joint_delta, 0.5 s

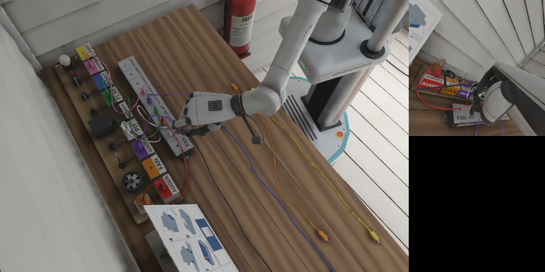R joints -38 31 109 95 -59 -31, 695 260 138, 45 -19 -87, 85 -21 49, 1, tips 23 50 154, 26 79 157, 9 64 89, -15 61 79, -32 60 72. Torso joints 582. Base. Camera 808 773 1119, -15 -44 -89, -94 34 0

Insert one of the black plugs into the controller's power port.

R661450602228608795499t503518492i504483490m500500500r500500500l501500500 B500500500
